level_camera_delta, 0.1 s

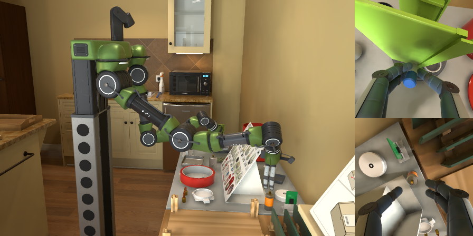R 383 534 1120, 0 100 -1, -44 -1 -90, 46, tips 0 -32 145, 12 31 146, -12 31 146. L 258 594 1823, 14 85 50, 98 -6 -17, 10, tips 0 14 144, 12 -11 145, -12 -15 147. Base. Camera 656, 0 23 97, 100 -1 0

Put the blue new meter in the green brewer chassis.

R500500500500500500501t500500500i500500500m500500500 L501500502500500500490t500488495i500507497m500518493 B500500500
